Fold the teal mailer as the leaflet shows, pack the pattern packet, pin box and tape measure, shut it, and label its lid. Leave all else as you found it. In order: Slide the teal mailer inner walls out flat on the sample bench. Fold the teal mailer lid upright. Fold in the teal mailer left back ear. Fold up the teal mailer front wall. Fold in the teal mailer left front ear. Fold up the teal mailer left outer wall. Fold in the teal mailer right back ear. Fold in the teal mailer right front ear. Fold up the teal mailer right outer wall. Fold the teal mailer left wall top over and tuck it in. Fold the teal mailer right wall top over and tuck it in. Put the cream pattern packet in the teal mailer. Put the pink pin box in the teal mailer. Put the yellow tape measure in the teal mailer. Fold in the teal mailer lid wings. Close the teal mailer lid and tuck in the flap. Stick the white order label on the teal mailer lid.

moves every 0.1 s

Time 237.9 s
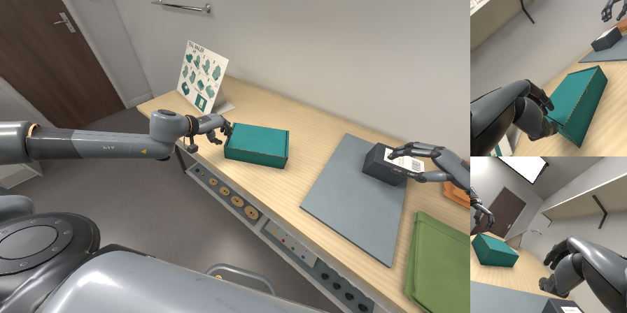C549 R621591321455569557474429565026t517527623i526569624m506571625r485572621e616588199 L490599359530592527432540439022t517474624i525435625m506435625r486436621e386539285

R546499467508502493500e491509490 L480511511502519496500t500495500i499506500m500505500r500505500
R546499467508502494500e493507494 L484518510502519495500t500495500i499506500m500505500r500505500
R545500469508502494500e496505499 L487521510502518494500t500495500i499506500m500505500r500505500
R544501474508502494500e499504504 L488523510503518493500t500495500i499506500m500505500r500505500
R542505484507502494500 L493523509503517494500t500495500i499506500m500506500r500505500
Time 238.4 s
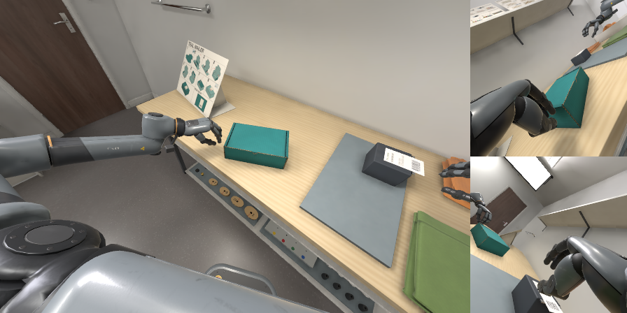C549 R645591304466564569467423555033t517522624i526571624m506572625r485572621e613592197 L481607364546587519420550467006t517466624i524444625m506443625r487443621e385550285

R540509497507502494500 L498523507502515495500t500495500m500506500r500505500
R537515512507502494500 L506521503501512497500t500495500
R533520526507502495500 L515518497500507499500t500494500
R531522535506502495500 L520512490500500500500t501495498i500504498m500502499
R531523539506502494500 L521506484500492500500t502484494i499510496m500505498
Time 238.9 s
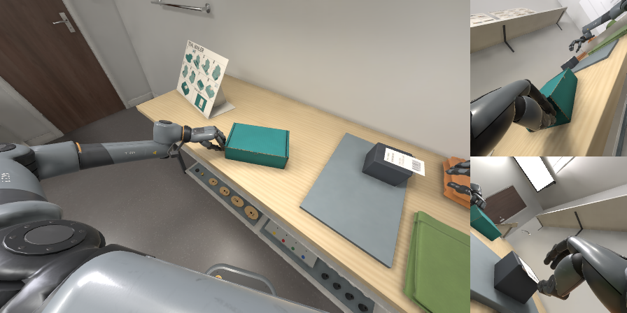C549 R666600314475557579460420545033t517522624i526571624m506572625r485572621e617592216 L487618363553584513418554480000t517460624i524449625m506449625r487448621e390560291

R523518531505502495500 L522501479500487500500t502483493i499510496m500505497
R510509515 L523500477500485500500t502485495i499508497
R503502503 L524499476500485500500t502494498i500503498m500501499
L525499477501484500500t501499499i500501499m500499500
L525499480501484500500
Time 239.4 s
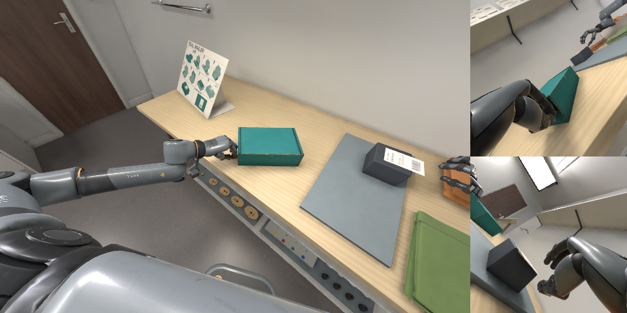C549 R670604321478555581458420543033t517521624i526571624m506572625r485572621e619589229 L500618352547584527427554459000t516459623i524449624m506449624r487448621e387571282

L524499484501484500500i500501500
L523499486501485499500m500501500
L522499488500487499500
L521499489500488500500
L521499490500488500500e524533496
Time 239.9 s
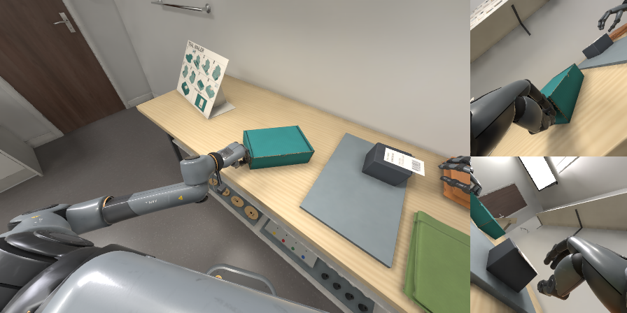C549 R670604321478555581458420543033t517521624i526571624m506572625r485572621e619589229 L511618345539584538440554441000t516460623i524449625m506450624r487448621e395593275

L513492492499490501500e516517503
L498480495496494504500
L490470501492496507500
L492463510489496510500
L498463519487494511500i500502499
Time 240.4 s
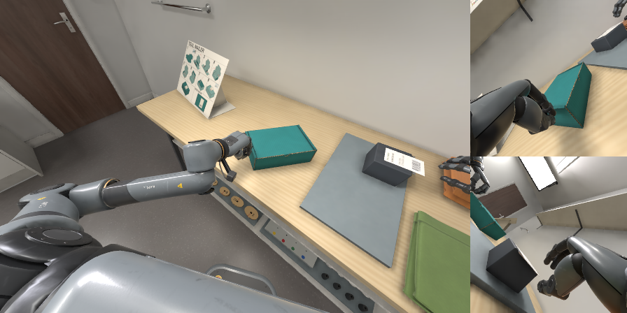C549 R670603321478555581458420543033t517521624i526571624m506572625r485572621e620589229 L510604346525592530442539429000t516460623i524448625m506450624r487448621e397588286

L503466526487493511500
L507473534487493510500
L511480541488494509500
L514487548490494507500
L517493552491494506500
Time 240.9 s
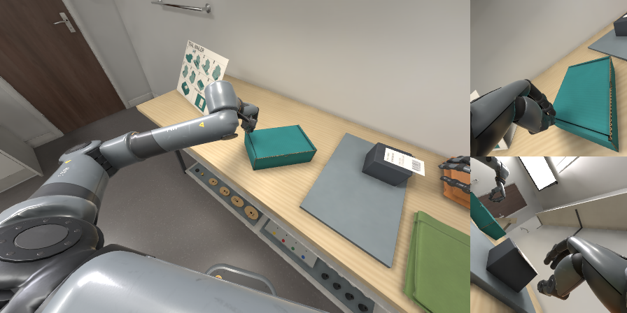C549 R670604321478555581458420543033t517521624i526571624m506572625r485572621e619589229 L514594364508599512446515417000t516460623i524449624m506450624r487448621e413576309

L518496552491494506500
L517497549492494505500
L512498536495495504500
L505499517e514491507
hold
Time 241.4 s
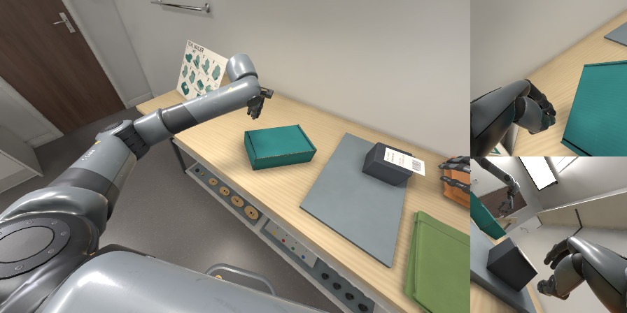C549 R670604321478555581458420543033t517521624i526571624m506572625r485572621e619589229 L520592383499600500453499412000t516460623i524449624m506450624r487448621e432568319

hold
Lt501496500
hold
Li500503499
L500501501
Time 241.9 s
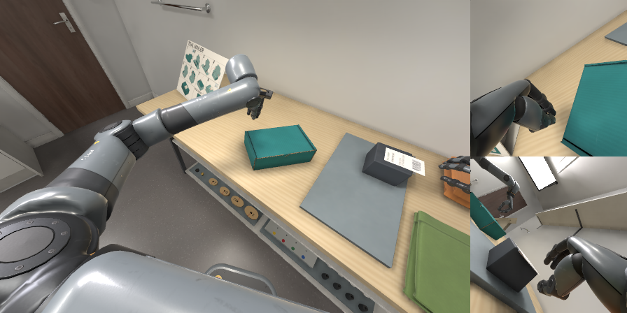C549 R670604321478555581458420543033t517521624i526571624m506572625r485572621e619589229 L520592384500600500453500412000t516459624i524448625m506450624r487448621e431568319

L499501501t501497499i500503499
Lt500498499
hold
hold
R490507507e496505496 Lt501497499
R480514514t500502500i500498500m500498500r500498500
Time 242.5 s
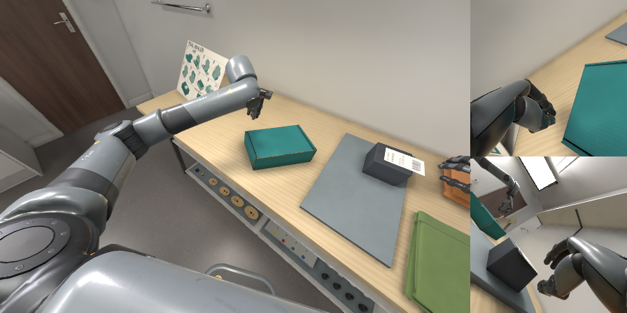C549 R670604321478555581458420543033t517521624i526571624m506572625r485572621e619589228 L520592384500600500453500412000t516460623i524448625m506450624r487448621e431568319

R478513514t500506499i500499500m500499500
R482506512t500504500i500499500m500498500r500498500
R485502511t500502500m500499500r500498500
R486500510t500504499i500497500m500498500r500498500
R491500506t499500500i500501500m500499500
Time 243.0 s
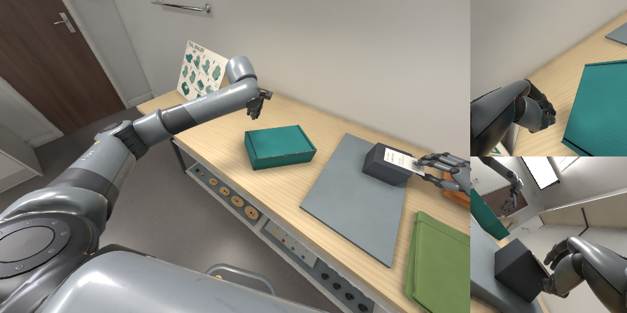C549 R659608328478555581458420543027t517526623i526570624m506570624r485569621e615596227 L520593384500600500453500412000t516459623i524448625m506450624r487448621e431569319

Rt500504500i500499500m500499500 L500500500
Rt500498500i500499500m500499500
Rt500502500i500498500r500495500
Rm500498500r500497500
Rt500503500i500496500m500495500r500495500
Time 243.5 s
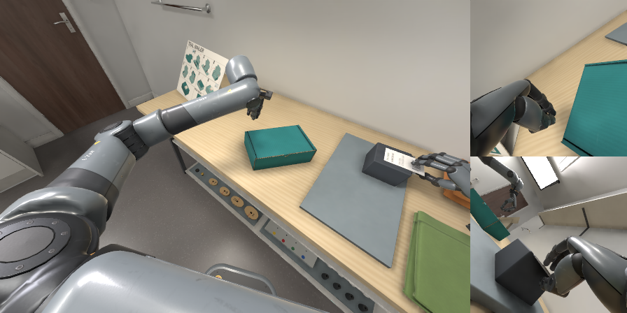C549 R659609329478555581458420543023t517528623i525568624m506568624r486565621e614596227 L520593384500600500453500412000t516459623i524448625m506450624r487448621e431569319

Rt500503500r500495500 Li500502500
Rt500503500i500496500m500495500r500495500
Rt500503500i500496500m500495500r500494500 Li500502499
Rt500503500i500496500m500495500r500494500
Rt500503500i500500501m500495500r501494500 Li500502499
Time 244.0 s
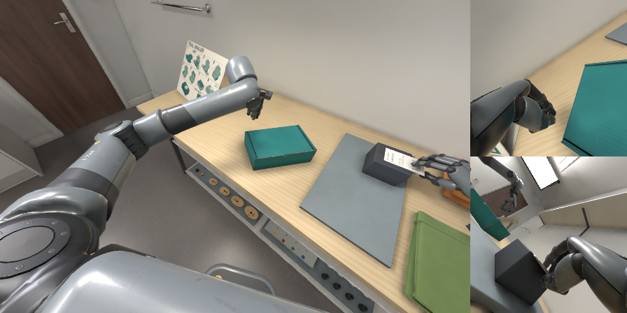C549 R659608329478555581458420543012t517533623i525563625m506560625r487557621e615596227 L520593384500600500453500412000t516459623i524448625m506450624r487448621e431569319

Rt500503500i500501500m500495500r501494500
Rt500504500m500495500
Rt500504500m500500499
Rt500504500m500500499
Rt500502499i500497499m500497498r500502500
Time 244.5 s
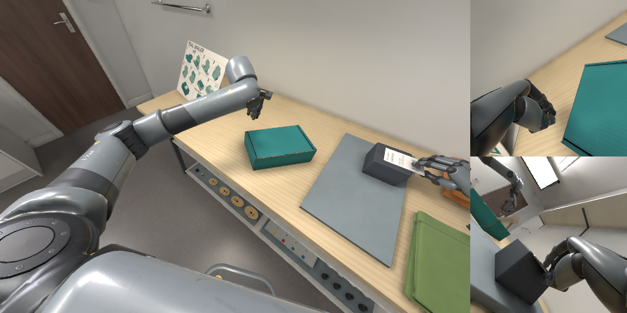C549 R659608329478555581458420543007t517537624i525564625m506558625r487551621e615596227 L520593384500600501453500412000t516459623i524448625m506450624r487448621e431569319

Rt501505498i500495499m500495499
Rt501506498i500494499
Rt501504499i500497499
hold
Rt500503499i500498499
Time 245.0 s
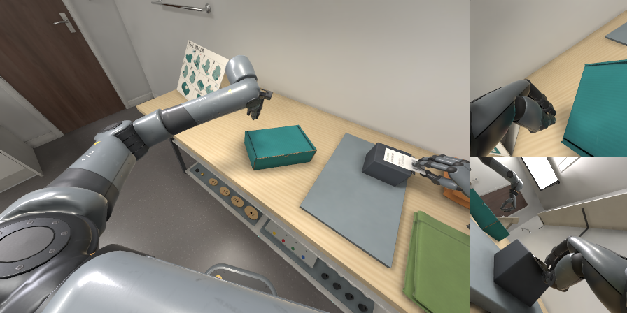C549 R659608329478555581458420543003t517539623i525560624m506557625r487554621e615596227 L520593384500600501453500412000t516459623i524448625m506450624r487448621e431569319

Rt500505498i500497499m500496498 Lt501497499i500503499
Rm500495498
Rt501506498i500496499
Rt501505498
hold
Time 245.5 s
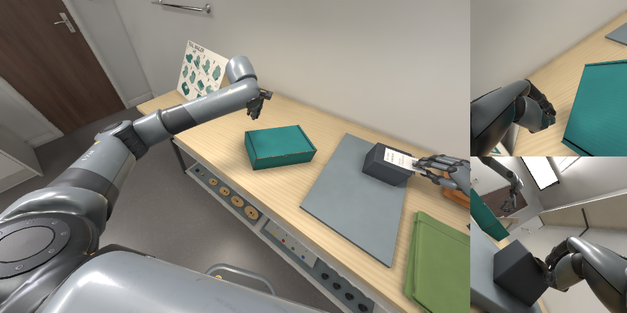C549 R659608329478554581458420543001t517540622i525560624m506557625r487554621e615596227 L520593384500600501453500412000t516459623i524448625m506450624r487448621e431569319

Ri500497499
hold
Li500502499
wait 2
R500500500
R500498500
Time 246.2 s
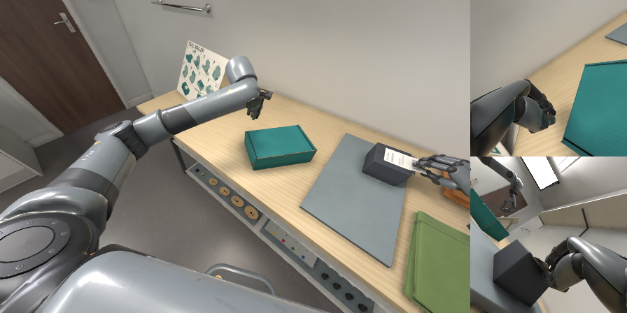C549 R659608329478554581458420543001t517541622i525560624m506557625r487554621e615596227 L520593384500600501453500412000t517459623i524448625m506450624r487448621e431569319

R501496499
R503492498t500503500i500499500
R506486496t500501500m500497499
R508481493t500502499
R509479492t500500499m500499500
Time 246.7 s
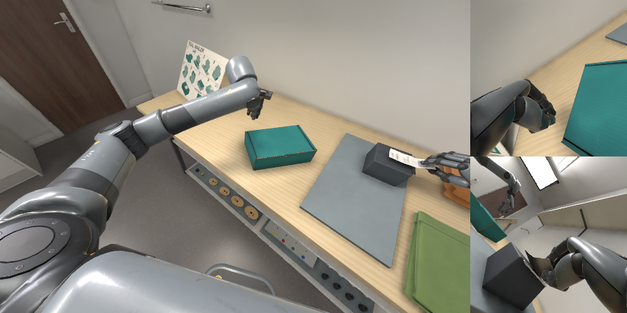C549 R661602327478555581458420543000t517542622i525559624m506554624r487554621e616594226 L520593384500600500453500412000t517459623i524448625m506450624r487448621e431569319

R510475492t500501500i500498500r500499500e508488495
R510468493e509486495
R509465494t500502500i500499500e509485496
R505472496
R502483498m500498500r500499500
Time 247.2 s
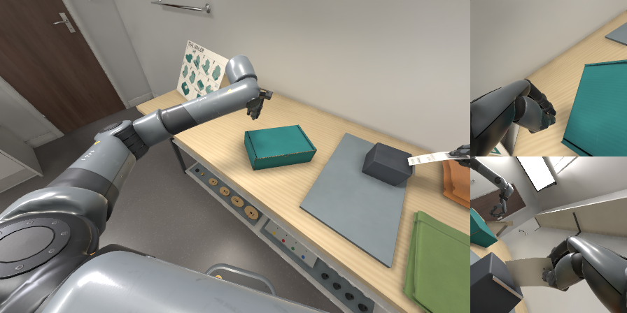C549 R665588324478555581458420543000t517542622i525558624m506554624r487553621e620587223 L520593384500600500453500412000t517459623i524448625m506450624r487448621e431569319

R501493499
Rt500503499
Ri500498499
hold
hold
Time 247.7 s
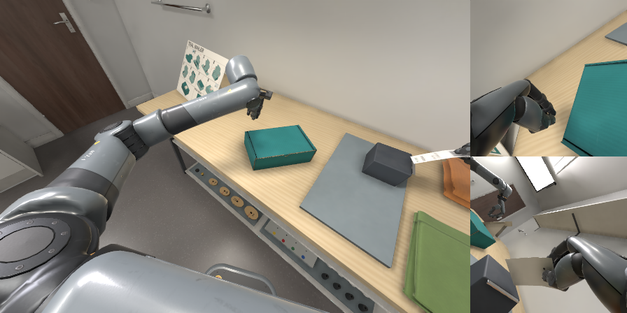C549 R666585324478555581458420543000t517542622i524558624m506553625r487552621e620587223 L520593384500600500453500412000t517459623i524448625m506450624r487448621e431569319

Ri500499500
R490496507496502499500
R473488520489505496500
R458481530485506494500
R452478532484506494500t500504499m500498499e511475483
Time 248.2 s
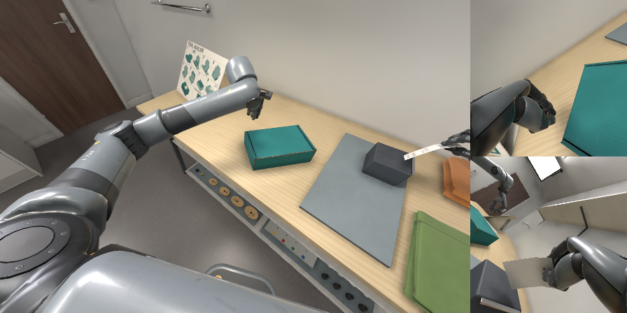C549 R656581331485566574457429556000t517542622i524558624m506553625r487552621e621585218 L520593384500600500453500412000t517459623i524448625m506450624r487448621e431569319

R452480532484507494500t500505498i500497499
R453484531484507494500t500506498
R452486530486507495500
R451488528487507496500m500497498
R449491525488507497500
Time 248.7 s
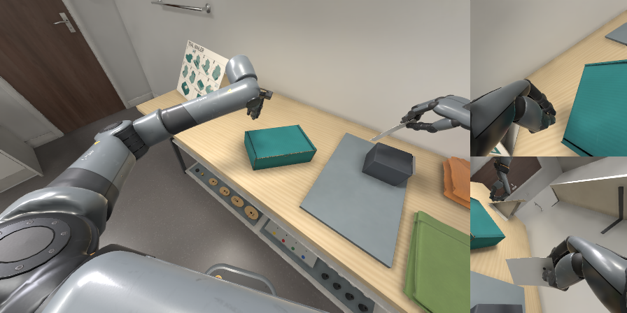C549 R631573347500585553459452578000t517542622i524558624m506554625r487552621e628563218 L520592384500600501453500412000t517459623i524448625m506450624r487448621e431569319

R449494522490506498500
R448497520491506499500m500497499
R447498520492506499500
R447499519493506498500
R448500517495506498500
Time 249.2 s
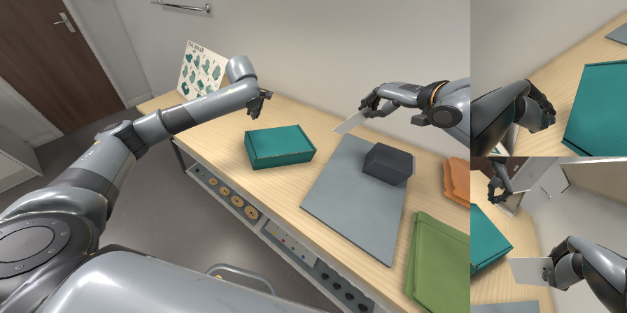C549 R603572357508593536467468589000t517542622i524558624m506554625r487552621e628558235 L520592384500600501453500412000t517459623i524448625m506450624r487448621e431569319

R451502515498505497500
R454505511502504496500
R459507507506504495500t500503499
R462509504510504493500i500498500m500498499
R464511501513503492500i500498499
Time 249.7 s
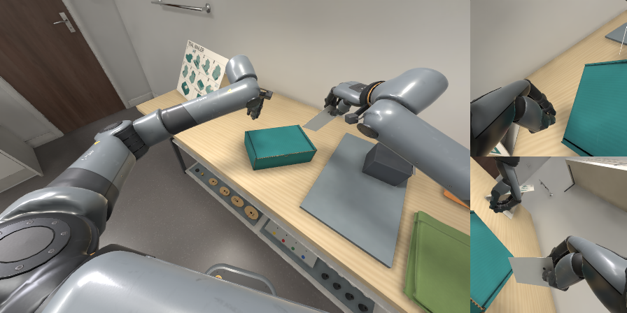C549 R580575363519590540473466590000t517542622i524558624m506553625r487552621e623567249 L520592384500600500453500412000t517459623i524448625m506450624r487448621e431569319

R466512499516503491500t500505499i500497499m500497499
R468513499517503491500
R468514499517503490500t500506498r500499500
R468514499516502490500i500496499m500496498
R468514499516502490500
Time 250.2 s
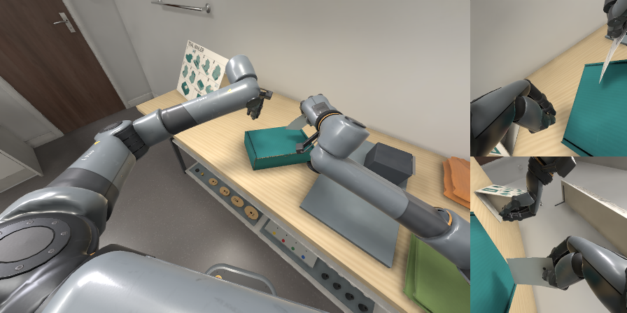C549 R562581363535570563469445578000t517543622i524557624m506554625r487551621e615584253 L520592384500600500453500412000t517459623i524448625m506450624r487448621e431569319

R469514499517503490500
R469514500517503490500e478523508
R475512500513502492500
R488506500
hold
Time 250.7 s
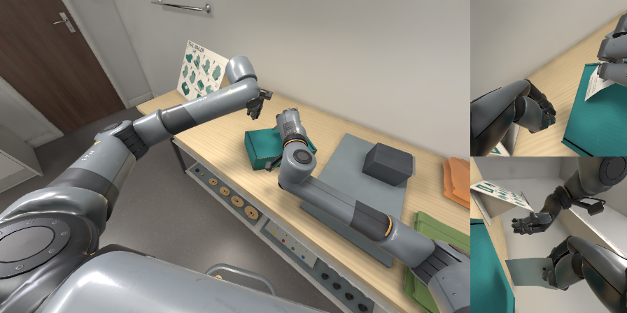C549 R549586363546547575463433565000t517542622i524557624m506554625r487551621e606595256 L520593384500600500453500412000t517459623i524448625m506450624r487448621e432569319

Rt500503499i500499500m500497499
R501500500
Ri500498499
R500501501
R499509505502499500500
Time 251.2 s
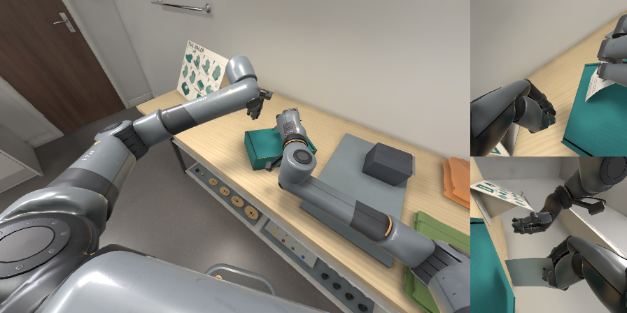C549 R550587363546547575463433565000t517542622i524557624m506553625r487551621e606595256 L520593384500600500453500412000t517459623i524448625m506450624r487448621e431569319

R499517508504499499500 L502500499500501500500
R500521502 L510503496499508500500
R501521494501499500500 L518505493499515500500
R502520489 L522505491500519500500
R503519489e504503489 L522505491501520500500
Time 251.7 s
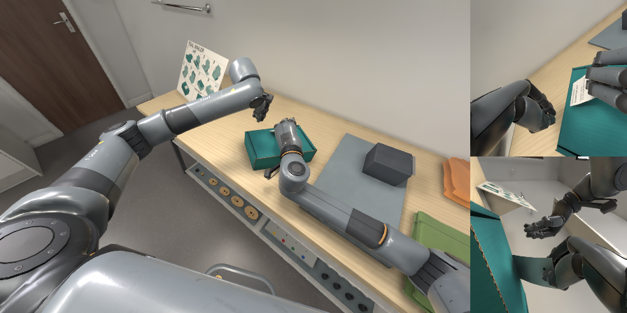C549 R550597363545544577462431562000t517542622i524557624m506553625r487551621e605598252 L527594381500600500437500422000t517459623i524448625m506450624r487448621e434569320

R502519490e503502491 L522506491500519500500
R501520493e501504492 L522506492500519500500
R500518495e499504494 L523506491500519499500
R501514497e499503496 L522507491500519499500
R500508499e499502498 L522506491500518500500
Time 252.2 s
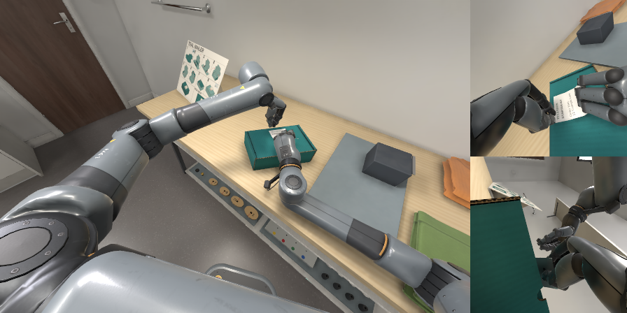C549 R550606359545544577462431562000t517542622i524557624m506553625r487551621e606599248 L539598377500600500414500449000t517459623i524448625m506450624r487448621e441569321

R500503500e499501500 L520507492500517500500
L515509494500511500500
L509512495500505500500
L506513496500502499500
L505514496
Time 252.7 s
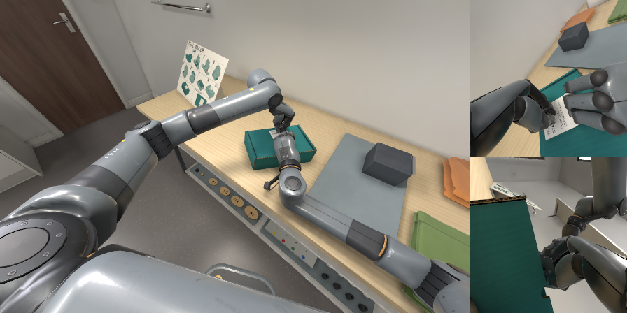C549 R550607359545544577462431562000t517542622i524557624m506553625r487551621e606600248 L546602374500600500406500465000t517459623i524448625m506450624r487448621e447570321

L504515496500500500500
L504514496t500498499
L502510498t501491497i500506498m500502499
Lt504474489i499515494m500507496
Rt500506498 L501510499t507461478i498523488m500511493
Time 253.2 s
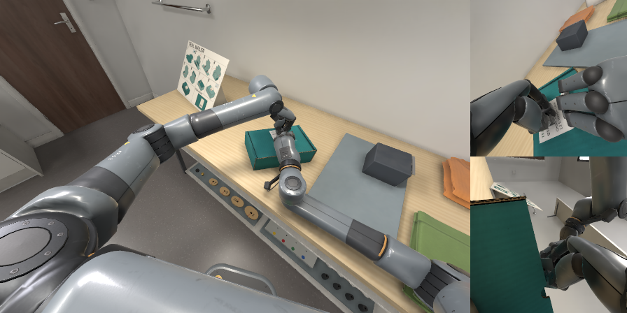C549 R551607359546544577462431562000t517541622i524557624m506553625r487551621e606600249 L548606373500600501406501466000t515460623i524450624m506450624r487448621e448572321

Rt501507497i500497499m500497498 Lt508461477i498522488
Rt501506498i500498499 L501509500499500501500
R500498499t500502500i500499500m500499500 L501508500498500505500
R500497499t500499500i500501500m500501500r500501500 L502508500496500509500
R501496497t500499500i500502500r500502500 L502507501495500511500
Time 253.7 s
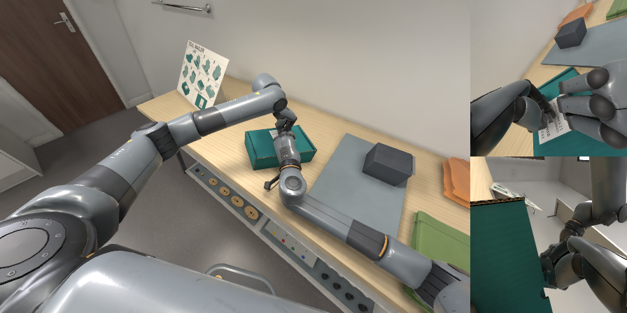C549 R550606359545544577462431562000t517541623i524557624m506553625r487551621e606600248 L548606373496600499406496466000t514455622i524453623m506449624r487448621e452570321

R502496494t499498500i500503500m500503500r500503500 L501506501496500511500
R503495488t498498499i500503500m500503500r500503500 L500506501498500509500
R503494483t497495499i501506500m500507500r499507500 L499506501499499505500
R504494481t497491500i501507501m500510500r499508499 Lm500512494
R505494480t496491500m500508500r499509500
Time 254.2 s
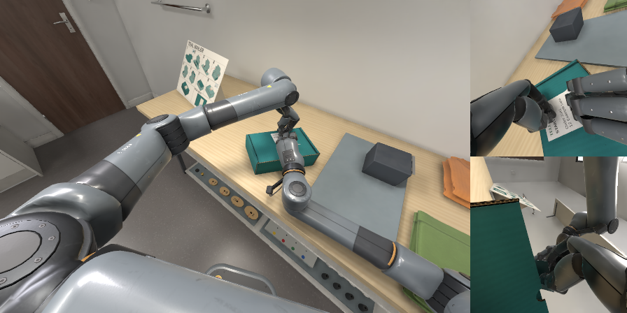C549 R551605353545544577462431562013t519532623i525564624m506561625r486558621e608599244 L549606372483598494408482466000t514455622i524453623m506449624r487448621e458566322

R512492479500501500500t496493500i500501501r499507500e513491483 L498506502500500501500t507471483i499516491m500509495
R519490479500501501500t495494499i500500501r500505500e517486480 L498504501t506478488i499511494m500507497
R526489482499502503500t495494499i500502500m500503500r500505500e518483478 L498495500500499500500t504485493i499506497m500504498
R532489488498504507500i500502500r500503500e517483478 L498486497501499498500t503492496i500502499m500502499
R535488495497506512500t498490499i501507499m500507499r499507500e514484481 L501483486502500497500t501501499i500499500m500500501
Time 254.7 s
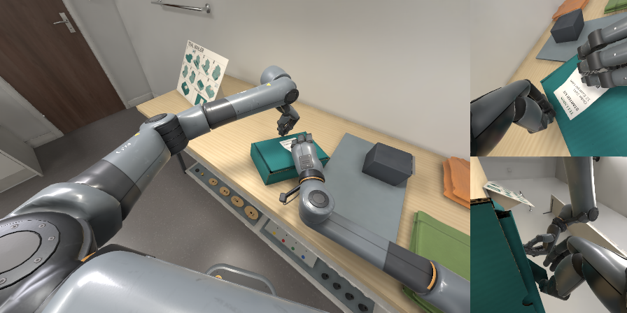C549 R562600344544548576467430563026t516524623i525567625m506567625r486568621e616592233 L548604372484599494408483466000t514456621i524450624m506448624r487448621e457565322

R538486499497507515500t498493500i500503500m500503500r500503500e511485484 L503489474501500497500t501503500i500498501m500499501
R539486501497508516500t498489500i501508500m500508500r499508500e510484486 L505496467501500497500
R539487502496508516500t499493500i500504500m500504500r500504500e509484488 L505502469
R539487502496508517500t499489500i501509500m500509500r499509500e509483488 L503508480500500499500
R538487502496508517500t499495500i500503500m500503500r500503500e509483489 L501514492t502485494i499509496m500505497
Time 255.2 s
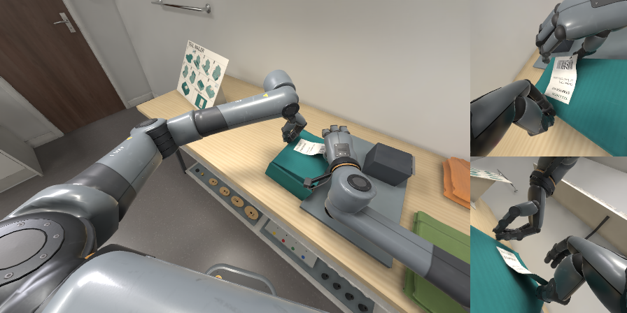C549 R582593344537565566499429571049t516511623i526576625m506576625r485576621e622583226 L551602358488599496407488466000t515459622i524448625m506447625r487448621e450569322

R532489502497507514500t499492499i501507500m500507500r499507500e507485491 L501516499t502481492i499511495m500506497
R524492501498505510500t500489499i501511500m500511500r499511500 L501515500t503477489i499514493m500508496
R513495500499503505500t501489499i501510500r499510500 L499510500t502486494i499508497m500505498
Lt502495498i500502500m500503499
Lt501503501i500497502m500501500
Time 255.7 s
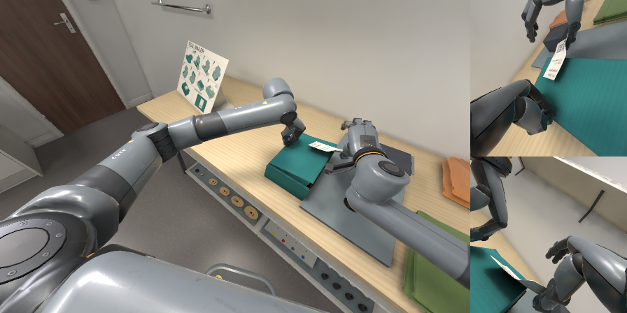C549 R593590344530573561515433573075t515497622i527589625m506589625r484589621e625578223 L551606358489599496407489465000t514456620i524451624m506448625r487448621e450571321

R500501502t501501501 Lt501504500i500496501m500499500
Rt501503501 Lm500499500
Rt501504502 L499508500
Rt501505501 Lm500501500
Rt501505501
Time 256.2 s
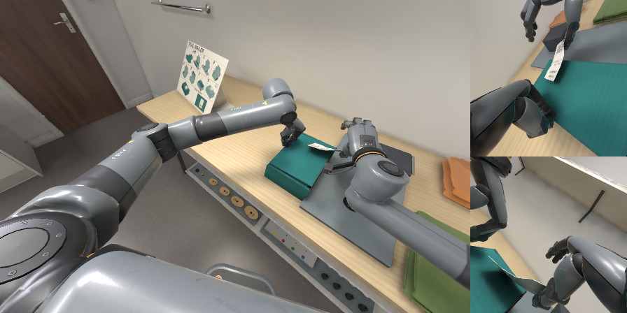C549 R593590345531573561515433572072t517500624i527589625m506589625r484589621e624579223 L551606358489599496407489466000t513462621i523453624m506447625r487448621e450571321

Rt501504500
Rt501503500 Lm500501499
Rt500502500 Lm500501499
Lt501498500m500501499
hold
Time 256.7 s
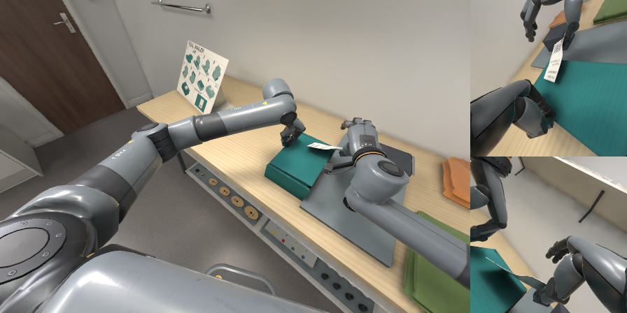C549 R593590345531573561515433572068t517505624i527589625m506589625r484589621e625579223 L551606358489599496407489466000t513462621i523453624m506449625r487448621e450571321

Lm500501500
hold
hold
Lm500502499
Rt499500500
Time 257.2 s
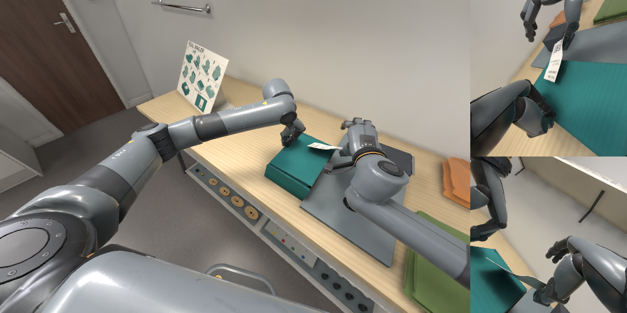C549 R593590345531573561515433572067t517505624i527589625m506589625r484589621e625579223 L551606358489599496407489466000t513462621i523453624m506449625r487448621e450571321

Lm500501499
hold
hold
Rt500499500
hold
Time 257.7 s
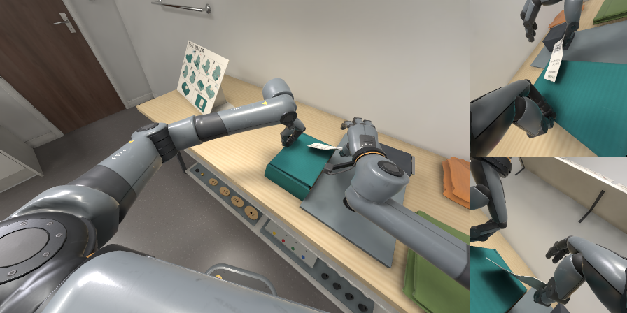C549 R593590345531573561515433572068t516505624i527589625m506589625r484589621e625579223 L551606358489599496407489466000t513462621i523453624m506449624r487448621e450571321

R500500500502500499500
R499499499507500497500
R498498498510499496500
R497498497511499495500
R497497497512499495500
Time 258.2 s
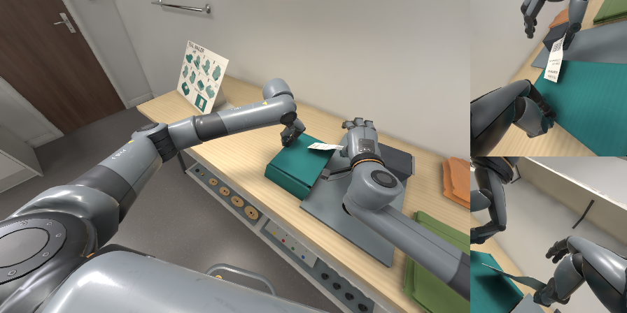C549 R592589344534563570510423563068t516504624i527589625m506589625r484589621e623582220 L551606358489599496407489466000t513462621i523453624m506449624r487448621e450571321

R498498497512499495500
R498498497511499495500t501500500
R497498497511499495500e497506495
R497498498512499495500
R498499498511499495500
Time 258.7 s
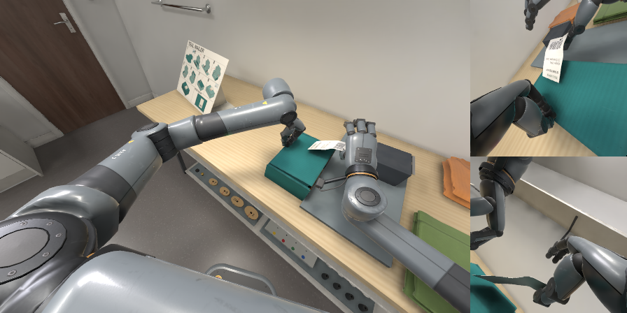C549 R591586342537545581502412547068t517504624i527589625m506589625r484589621e620587216 L551606358489599496407489466000t513462621i523453624m506449624r487448621e450571321

R498498498511499495500
R498498498511499495500
R498499498509499496500
hold
Rt499500499
